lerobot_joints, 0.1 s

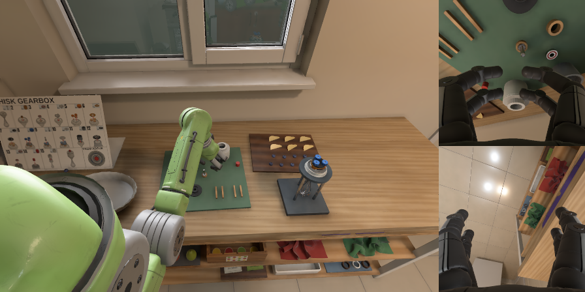R joints 30 1 97 20 109 160 29, 473 -425 185, 0 0 -100, 64 77 0, 126, tips 18 -74 147, 18 74 147, -18 74 147, -18 -74 147. L joints 17 -18 88 40 45 -117 -69, 546 311 78, 26 -2 -97, 6 100 -1, 24, tips 19 20 131, 18 -20 131, -18 -20 130, -18 20 131. Torso joints 695. Base. Head 28 46. Camera 105 38 703, 61 33 -72, 47 -88 0
{"right_j1.pos": 30.2, "right_j2.pos": 0.8, "right_j3.pos": 96.6, "right_j4.pos": 19.9, "right_j5.pos": 109.2, "right_j6.pos": 160.4, "right_j7.pos": 28.7, "right_grip.pos": 100, "right_thumb_x.pos": 18.4, "right_thumb_y.pos": -73.8, "right_thumb_z.pos": 146.7, "right_index_x.pos": 18.4, "right_index_y.pos": 73.7, "right_index_z.pos": 146.7, "right_middle_x.pos": -18.4, "right_middle_y.pos": 73.7, "right_middle_z.pos": 146.7, "right_ring_x.pos": -18.4, "right_ring_y.pos": -73.7, "right_ring_z.pos": 146.7, "left_j1.pos": 16.6, "left_j2.pos": -18.3, "left_j3.pos": 87.9, "left_j4.pos": 39.6, "left_j5.pos": 44.7, "left_j6.pos": -117.0, "left_j7.pos": -69.5, "left_grip.pos": 19, "left_thumb_x.pos": 18.8, "left_thumb_y.pos": 20.2, "left_thumb_z.pos": 130.9, "left_index_x.pos": 18.4, "left_index_y.pos": -20.2, "left_index_z.pos": 130.5, "left_middle_x.pos": -18.4, "left_middle_y.pos": -19.8, "left_middle_z.pos": 130.5, "left_ring_x.pos": -18.4, "left_ring_y.pos": 19.6, "left_ring_z.pos": 130.5, "t1.pos": 694.7, "forward.pos": 0.0, "left.pos": 0.0, "turn_left.pos": 0.0, "pan.pos": 28.0, "tilt.pos": 45.8}

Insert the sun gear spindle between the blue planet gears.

{"right_j1.pos": 30.2, "right_j2.pos": 0.8, "right_j3.pos": 96.6, "right_j4.pos": 19.9, "right_j5.pos": 109.2, "right_j6.pos": 160.3, "right_j7.pos": 28.8, "right_grip.pos": 100, "right_thumb_x.pos": 18.4, "right_thumb_y.pos": -73.8, "right_thumb_z.pos": 146.7, "right_index_x.pos": 18.4, "right_index_y.pos": 73.6, "right_index_z.pos": 146.7, "right_middle_x.pos": -18.4, "right_middle_y.pos": 73.6, "right_middle_z.pos": 146.7, "right_ring_x.pos": -18.4, "right_ring_y.pos": -73.6, "right_ring_z.pos": 146.7, "left_j1.pos": 18.6, "left_j2.pos": -18.4, "left_j3.pos": 85.2, "left_j4.pos": 40.4, "left_j5.pos": 43.6, "left_j6.pos": -114.4, "left_j7.pos": -73.1, "left_grip.pos": 19, "left_thumb_x.pos": 18.8, "left_thumb_y.pos": 20.1, "left_thumb_z.pos": 130.4, "left_index_x.pos": 18.4, "left_index_y.pos": -20.7, "left_index_z.pos": 130.3, "left_middle_x.pos": -18.4, "left_middle_y.pos": -19.2, "left_middle_z.pos": 130.3, "left_ring_x.pos": -18.4, "left_ring_y.pos": 19.7, "left_ring_z.pos": 130.4, "t1.pos": 694.7, "forward.pos": 0.1, "left.pos": 0.0, "turn_left.pos": 0.0, "pan.pos": 28.0, "tilt.pos": 45.8}
